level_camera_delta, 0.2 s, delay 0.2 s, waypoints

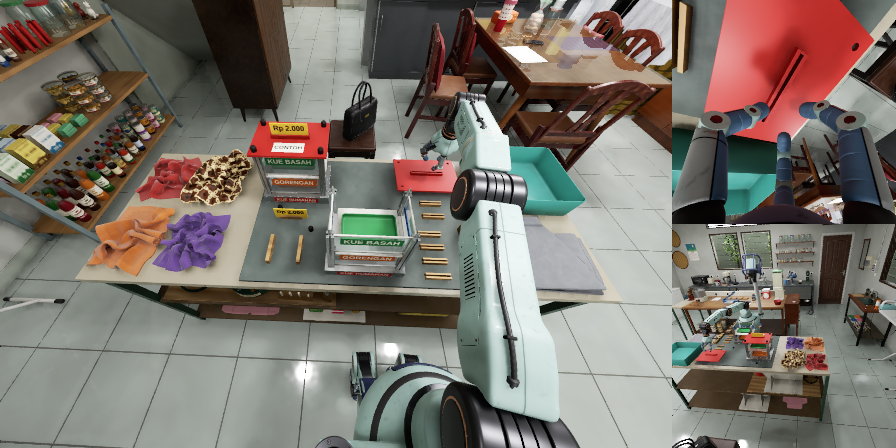R 378 592 680, 5 97 23, 5 -23 97, 40, tips 0 -28 147, 24 14 146, -24 14 147. Base. Camera 1507, 0 84 55, 100 0 0

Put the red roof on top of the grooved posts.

R500504500500500500499t500500500i500500500m500500500 B500500500
